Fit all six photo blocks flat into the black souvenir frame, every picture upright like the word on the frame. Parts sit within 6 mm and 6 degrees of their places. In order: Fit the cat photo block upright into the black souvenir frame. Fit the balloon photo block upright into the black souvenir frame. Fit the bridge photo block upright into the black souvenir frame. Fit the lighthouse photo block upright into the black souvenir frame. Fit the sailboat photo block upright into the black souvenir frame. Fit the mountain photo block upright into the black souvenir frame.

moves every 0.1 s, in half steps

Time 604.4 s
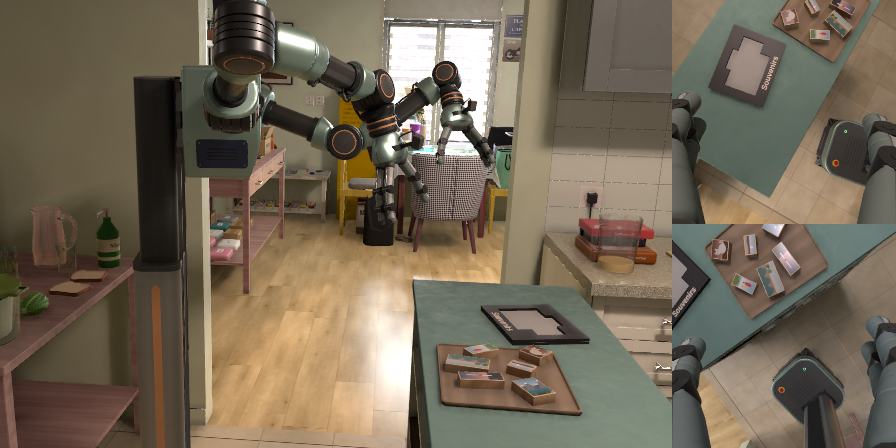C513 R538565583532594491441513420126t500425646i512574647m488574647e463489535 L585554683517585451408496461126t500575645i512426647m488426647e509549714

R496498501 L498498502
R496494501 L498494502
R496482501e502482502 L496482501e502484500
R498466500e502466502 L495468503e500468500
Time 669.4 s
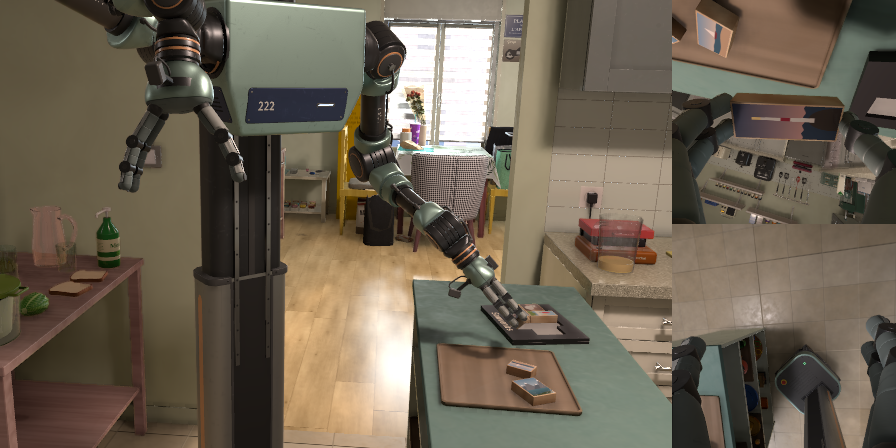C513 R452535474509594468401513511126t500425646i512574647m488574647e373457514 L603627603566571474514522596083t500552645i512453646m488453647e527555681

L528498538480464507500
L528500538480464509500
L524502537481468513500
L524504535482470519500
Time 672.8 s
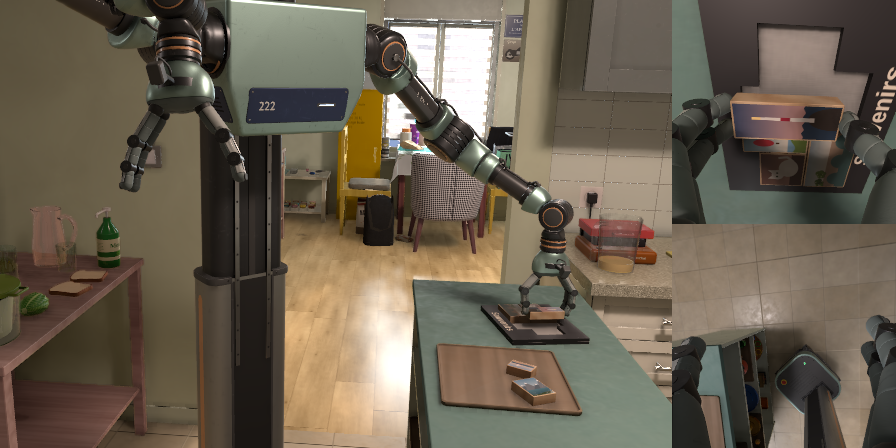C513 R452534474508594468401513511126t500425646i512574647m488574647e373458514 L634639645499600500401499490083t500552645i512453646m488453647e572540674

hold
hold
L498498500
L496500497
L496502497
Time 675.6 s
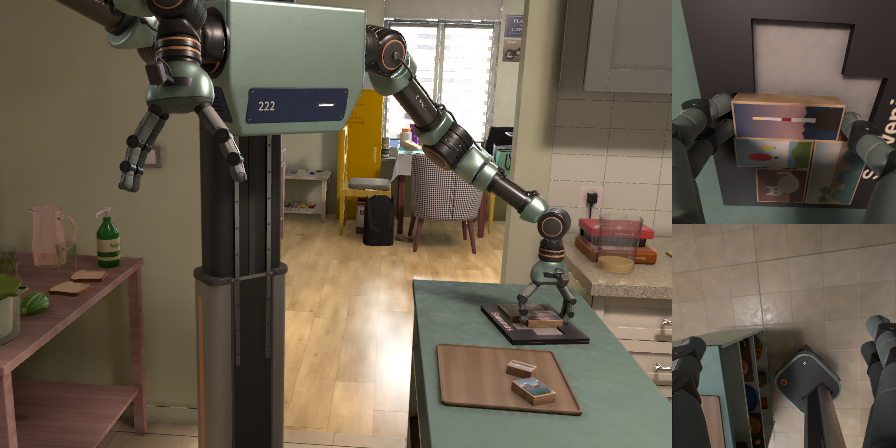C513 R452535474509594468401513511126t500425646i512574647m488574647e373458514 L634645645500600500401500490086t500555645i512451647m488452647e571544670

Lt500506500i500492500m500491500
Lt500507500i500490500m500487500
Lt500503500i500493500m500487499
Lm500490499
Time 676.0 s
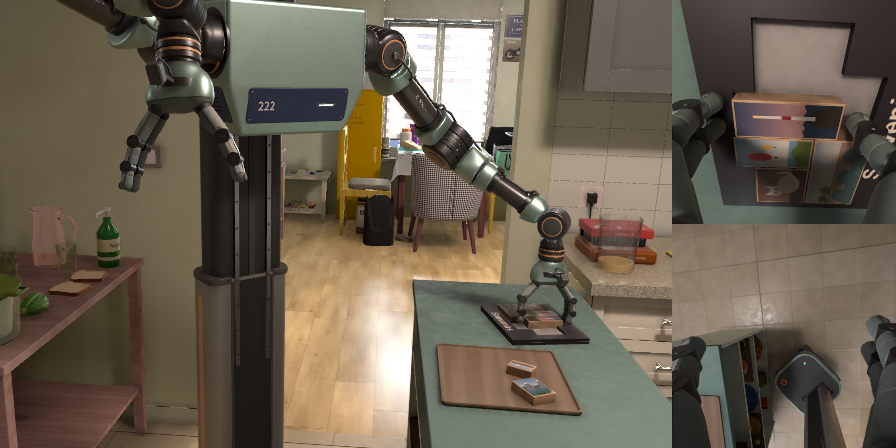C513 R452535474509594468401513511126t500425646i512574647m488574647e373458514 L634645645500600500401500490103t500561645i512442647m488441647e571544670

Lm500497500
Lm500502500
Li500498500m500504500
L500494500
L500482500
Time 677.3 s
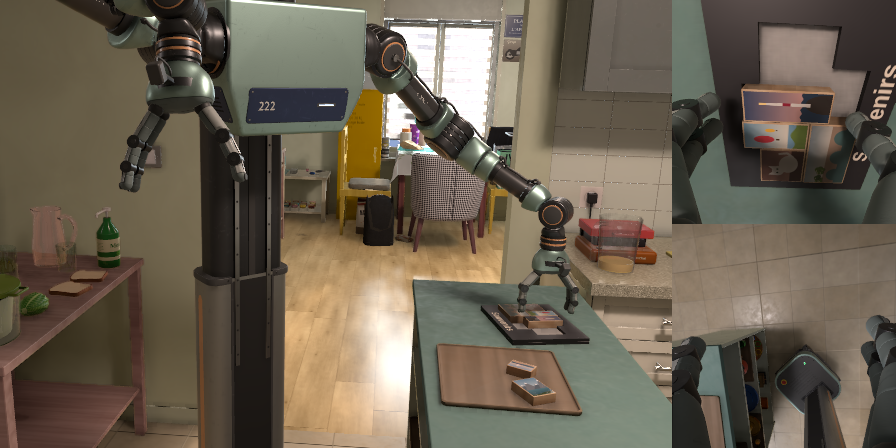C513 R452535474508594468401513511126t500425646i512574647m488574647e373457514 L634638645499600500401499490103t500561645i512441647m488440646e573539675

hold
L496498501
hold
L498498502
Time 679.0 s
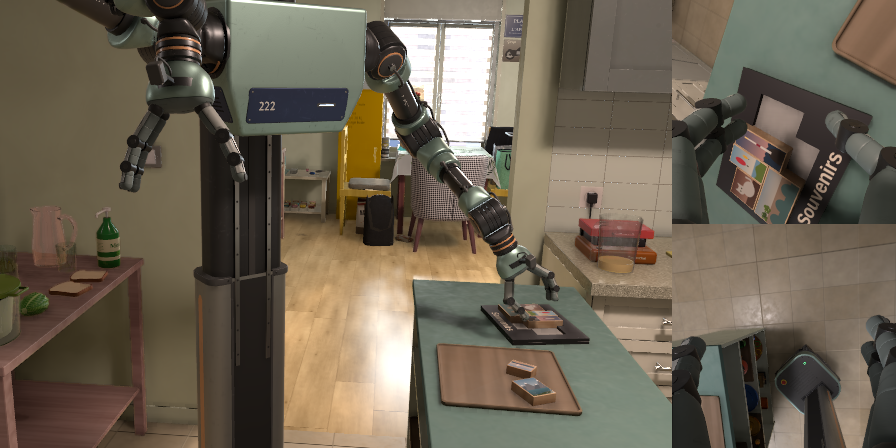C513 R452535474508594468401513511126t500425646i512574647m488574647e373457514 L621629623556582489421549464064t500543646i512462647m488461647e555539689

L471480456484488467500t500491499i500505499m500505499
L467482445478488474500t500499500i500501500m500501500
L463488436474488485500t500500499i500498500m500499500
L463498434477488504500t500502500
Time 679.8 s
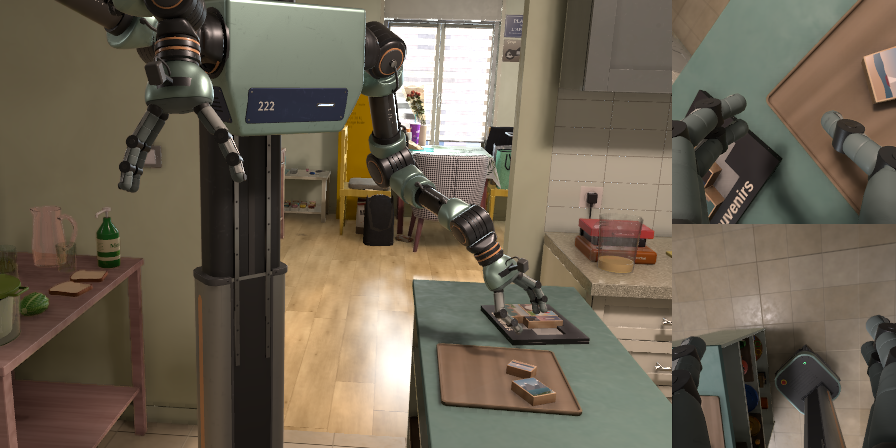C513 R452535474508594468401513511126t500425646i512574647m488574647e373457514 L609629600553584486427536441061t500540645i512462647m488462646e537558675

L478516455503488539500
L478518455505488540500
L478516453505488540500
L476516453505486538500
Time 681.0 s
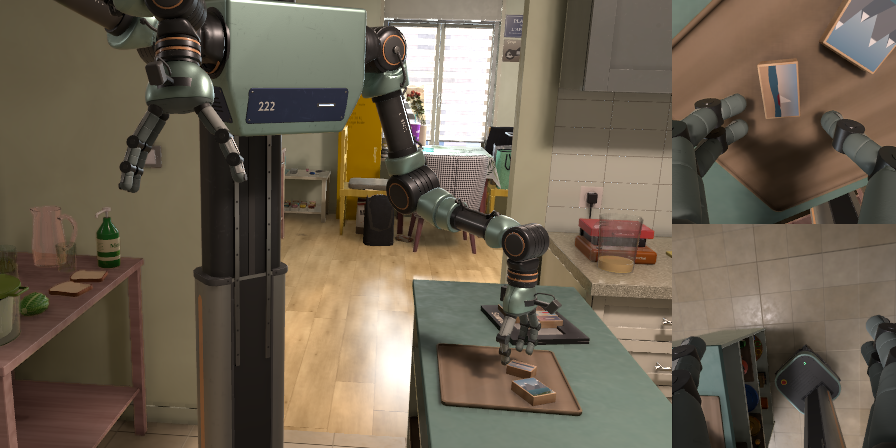C513 R452535474509594468401513511126t500425646i512574647m488574647e373458514 L598639579500600500431501428061t500540645i512462647m488462646e548567640

hold
hold
hold
hold
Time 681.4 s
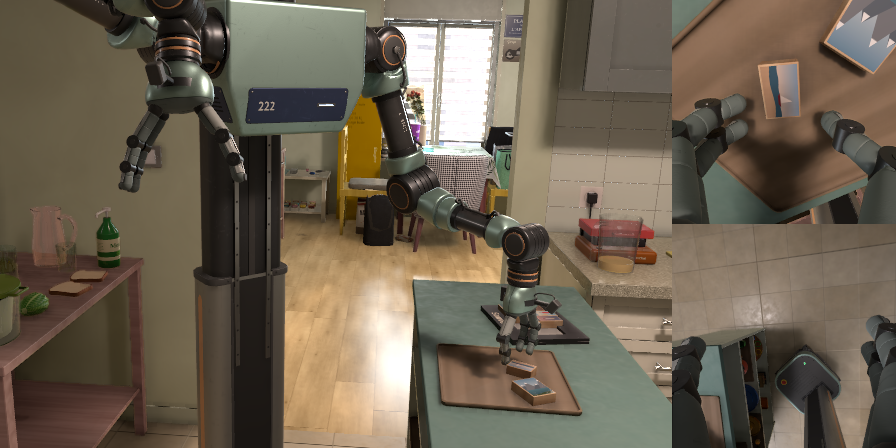C513 R452535474509594468401513511126t500425646i512574647m488574647e373458514 L598640579500600500431500428061t500540645i512462647m488462646e548567640

hold
L502498502
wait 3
L500504502t500495500i500505500m500505500
L500512502
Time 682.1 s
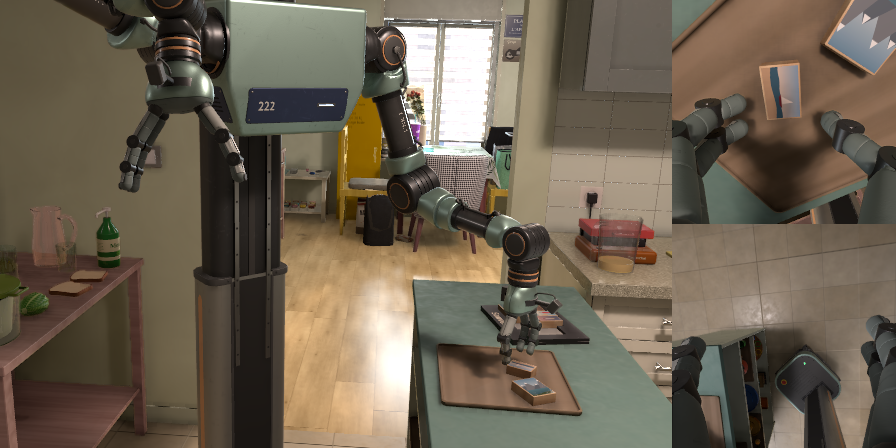C513 R452535474509594468401513511126t500425646i512574647m488574647e373458514 L598640579500600500431500428059t500539645i512462647m488463647e548566640

L500522502t500495500i500505500m500505500
L499526504t500495500i500505500m500505500
L500522502t500495500i500505500m500505500
L500514502t500495500i500505500m500505500
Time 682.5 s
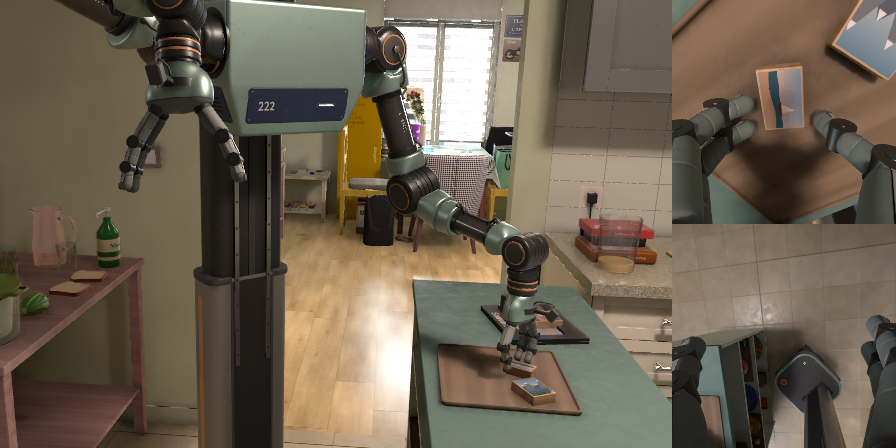C513 R452535474509594468401513511126t500425646i512574647m488574647e373458514 L598645579500600500431500428046t500532645i512469647m488469647e548567638

L500506502t500495500i500505500m500505500
Lt500495500i500505500m500505500
Lt500495500i500505500m500505500
Lt500495500i500505500m500505500
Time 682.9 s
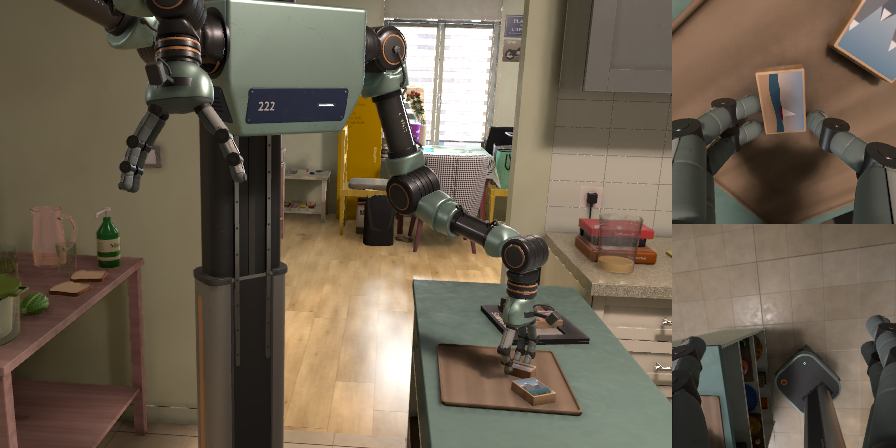C513 R452535474508594468401513511126t500425646i512574647m488574647e373458514 L598646579500600500431500428035t500527645i512474647m488475647e548567638

Lt500495500i500505500m500505500
Lt500501500i500500499m500505500
Lt500498499i500502499m500501499
Lt500493498i500505499m500503499
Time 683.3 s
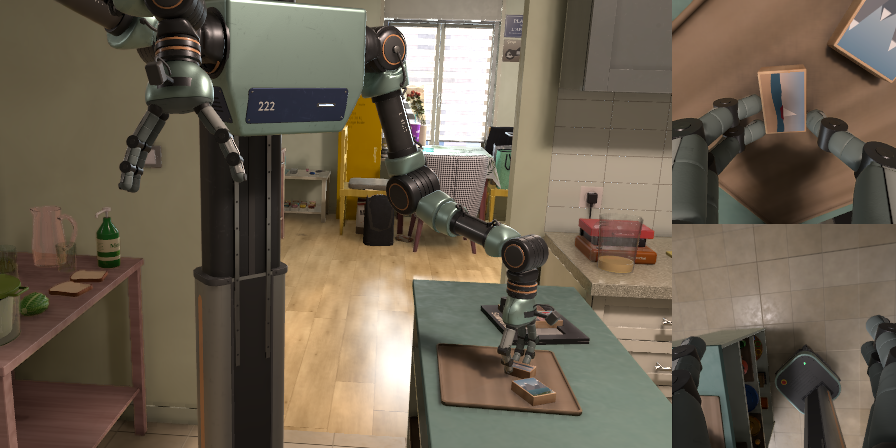C513 R452535474509594468401513511126t500425646i512574647m488574647e373458514 L598646579500600500431500428033t500526646i512475646m488478647e548567638

Lt500488497i500508498m500505498
Lt500488497i500509498m500508498
hold
Li500510498
hold
L500488502
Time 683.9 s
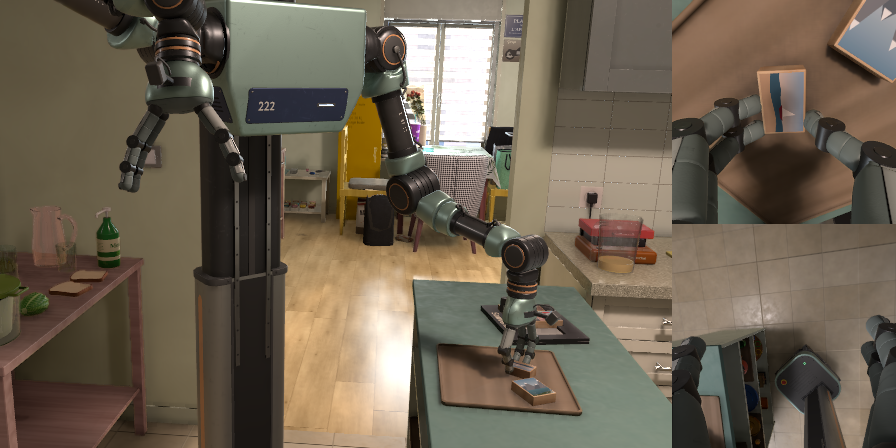C513 R452535474509594468401513511126t500425646i512574647m488574647e373458514 L598646579500600500431500428030t500524645i512476647m488478646e548567638

L499474504
L501460506498508498500
L502454513497518493500
L503466515496528487500
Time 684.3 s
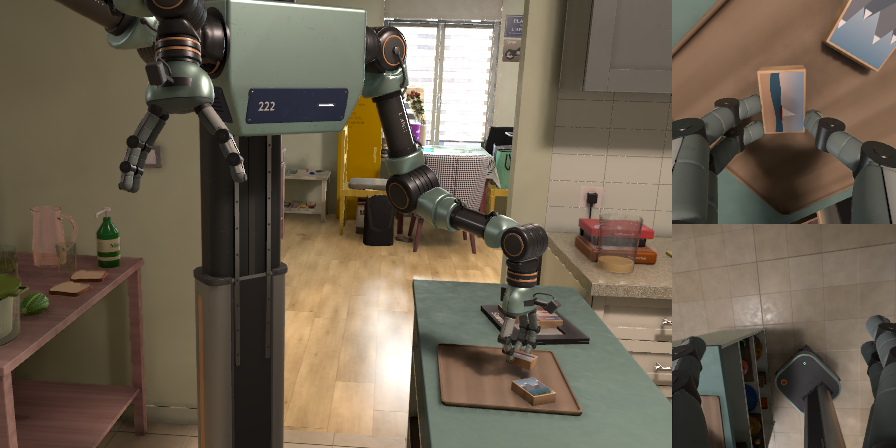C513 R452535474508594468401513511126t500425646i512574647m488574647e373458514 L599639580503600499427501432030t500524645i512476647m488478646e547566642

L502482521497534485500
L504490521499536484500
L504490521499536484500
L505490519499536482500
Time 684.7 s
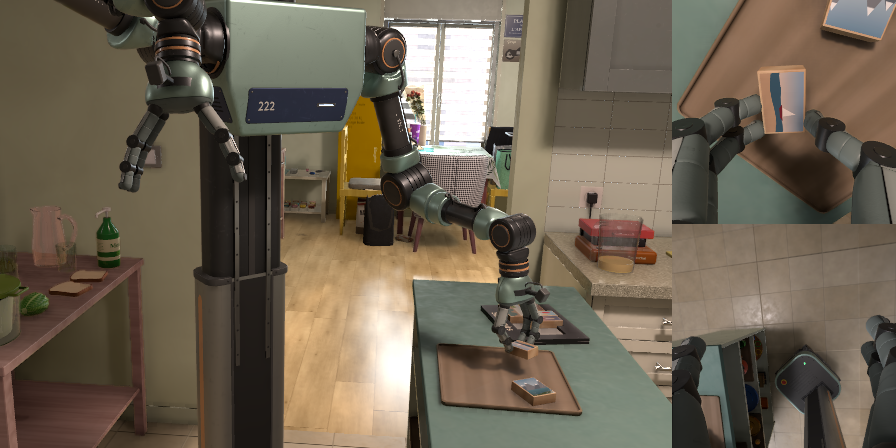C513 R452535474509594468401513511126t500425646i512574647m488574647e373458514 L600636584513599496413509451030t500524645i512476647m488478646e545566650

L504492521499536482500
L504492521501536482500
L504492523504536480500
L504490521504536480500
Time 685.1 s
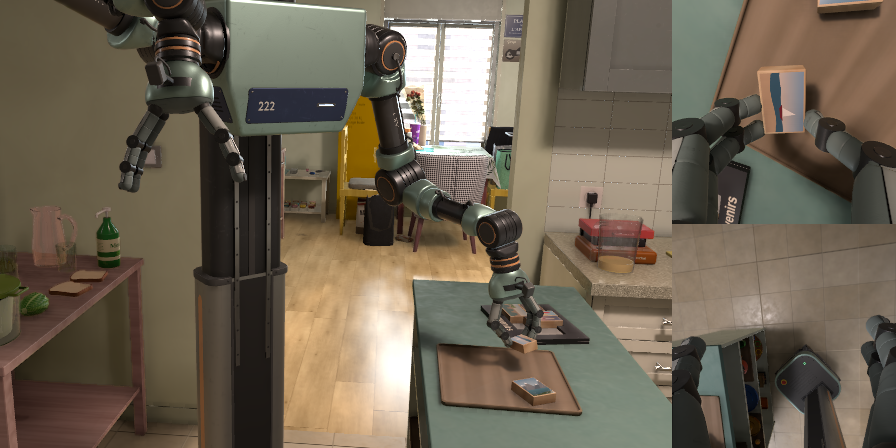C513 R452535474508594468401513511126t500425646i512574647m488574647e373458514 L601634588524597492406522475030t500524645i512476647m488478646e541565657

L504490521504536480500
L505490519506534481500
L504492521508534481500
L504492521508534479500
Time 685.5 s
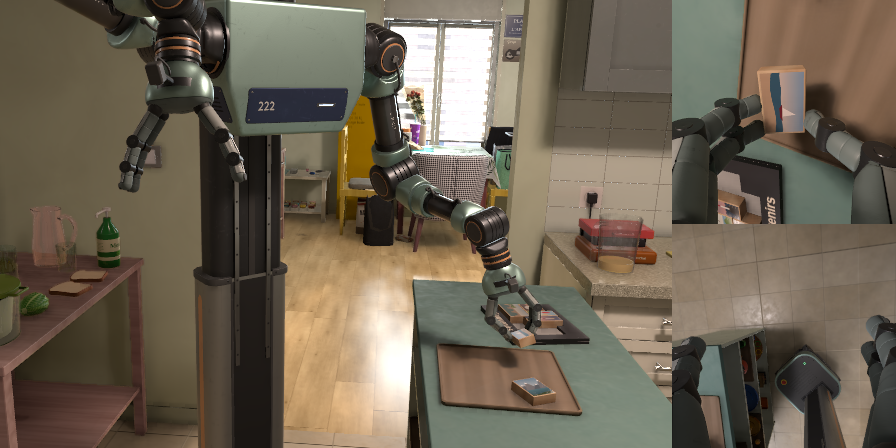C513 R452535474509594468401513511126t500425646i512574647m488574647e373458514 L602633592535593488406535500030t500524645i512476647m488478646e539563664

L504492521508534479500
L504490521508532479500
L504490521510532477500
L504492521512532478500
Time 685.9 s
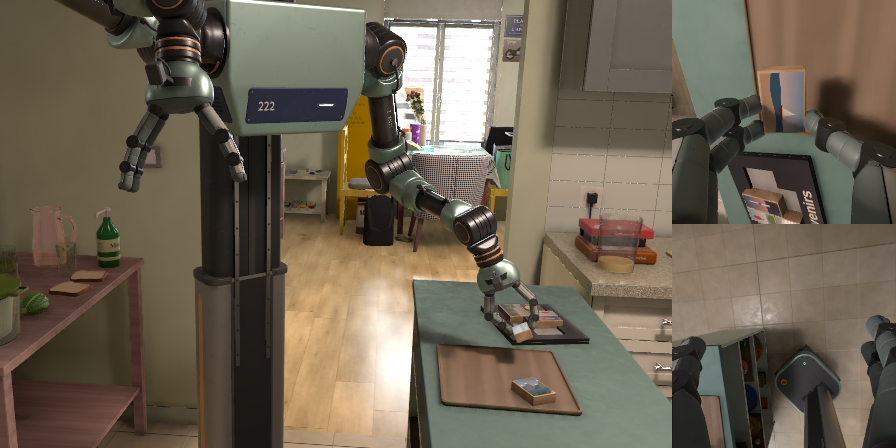C513 R452535474509594468401513511126t500425646i512574647m488574647e373458514 L603631596546588485416548524030t500524645i512476647m488478646e536561670

L504492521512532478500
L504492521512532478500
L504492521512530478500
L504492521515528476500
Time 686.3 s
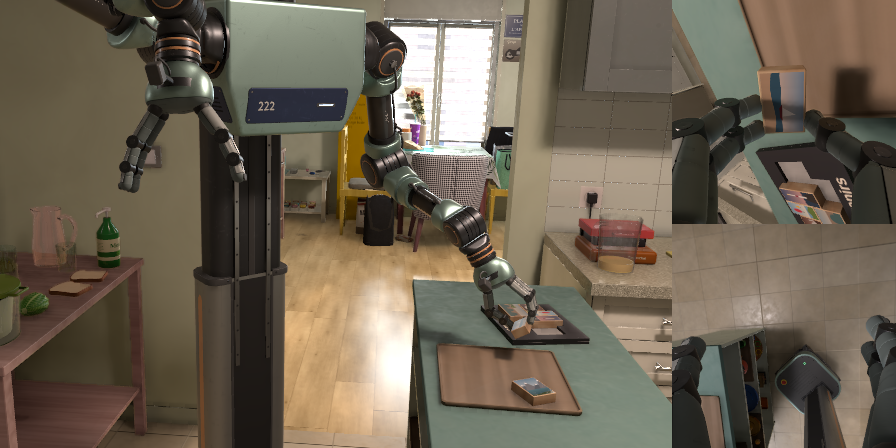C513 R452535474509594468401513511126t500425646i512574647m488574647e373457514 L605629599555582481432557546030t500524645i512476647m488478646e533558676

L504490521516528477500
L504492521516528477500
L504492521516528477500
L504494521518528477500
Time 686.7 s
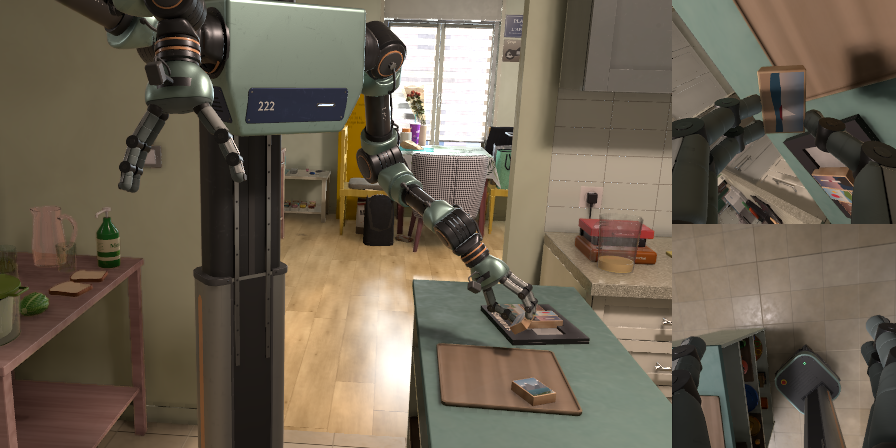C513 R452535474508594468401513511126t500425646i512574647m488574647e373457514 L606628603564574478453560565030t500524645i512476647m488478646e531556680

L504494521522526480500
L506496521525526484500
L506498521528524489500
L506498521530524491500
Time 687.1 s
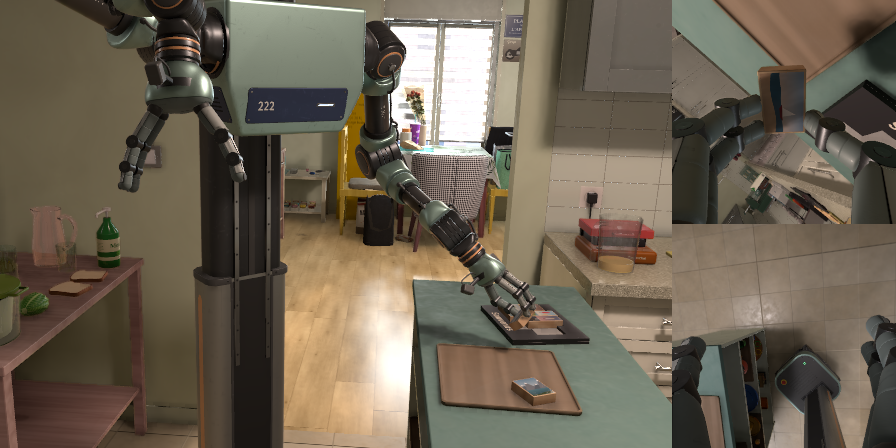C513 R452535474509594468401513511126t500425646i512574647m488574647e373457514 L607627607568570479473551582030t500524645i512476647m488478646e530554682

L507498520530524491500
L507500520530524491500
L506500521532526494500
L506502521531526498500
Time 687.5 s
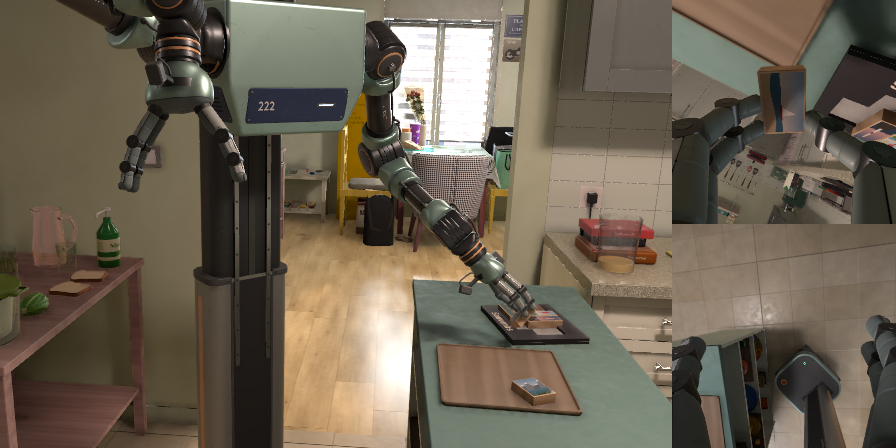C513 R452535474509594468401513511126t500425646i512574647m488574647e373457514 L609627611568571482491533594030t500524645i512476647m488478646e532552684

L506502521530526503500
L507504520527526507500
L507504520526528511500
L507506520526528511500
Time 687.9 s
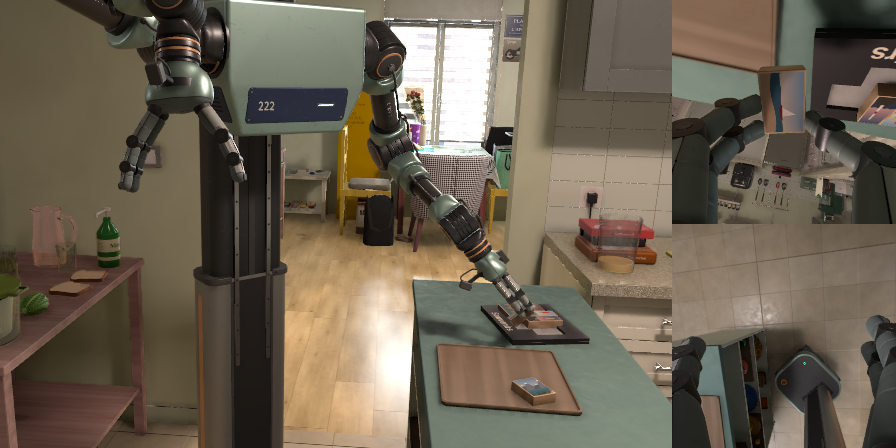C513 R452535474509594468401513511126t500425646i512574647m488574647e373457514 L610628615562577484509513599030t500524645i512476647m488478646e539548687

L507506520526528511500
L507504520524530511500
L509504520524530513500
L509504520524532513500
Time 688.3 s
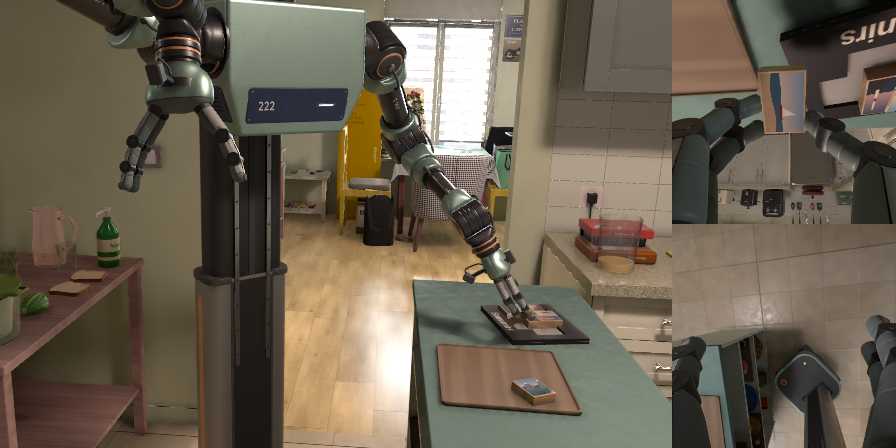C513 R452535474509594468401513511126t500425646i512574647m488574647e373457514 L611630619552584487529497596030t500524645i512476647m488478646e548544689

L507504520522532512500
L507504520520532512500
L507506520520532512500
L507506520518532511500
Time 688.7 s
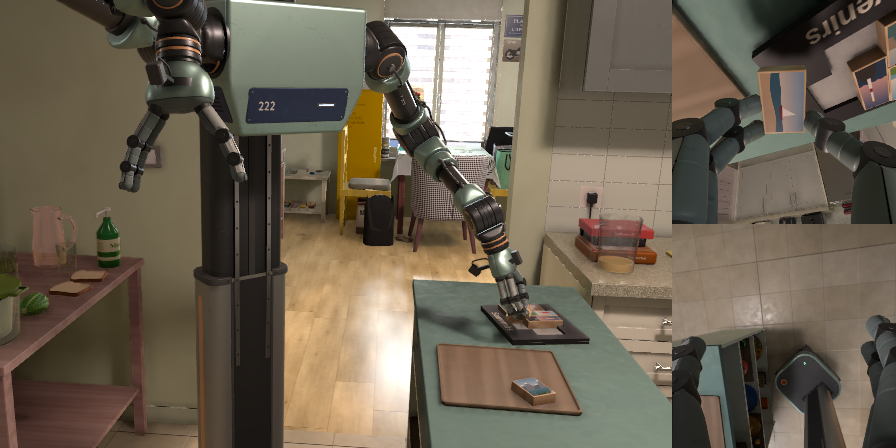C513 R452535474509594468401513511126t500425646i512574647m488574647e373457514 L612631623542590489551486585030t500524645i512476647m488478646e555539690

L507504520518532511500
L507504520518534513500
L509504520518536513500
L509506520516534513500
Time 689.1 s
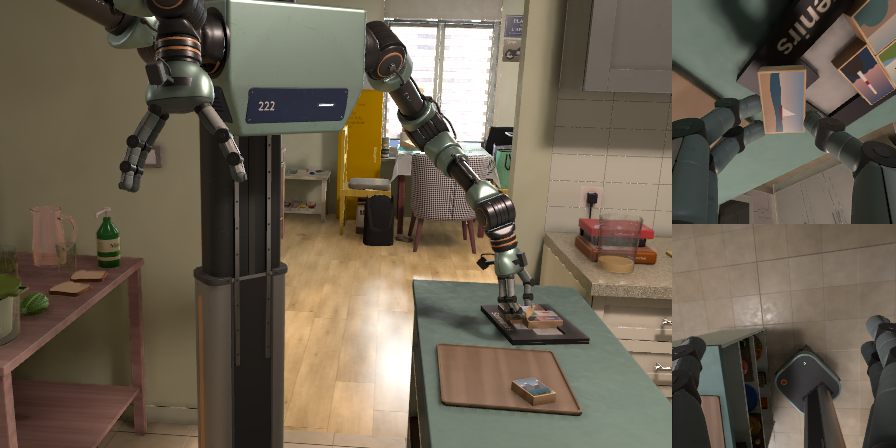C513 R452535474509594468401513511126t500425646i512574647m488574647e373457514 L614632626532595492570482569030t500524645i512476647m488478646e560536689

L507506520514536513500
L507506520514536515500
L507504520514536515500
L507504520512536514500
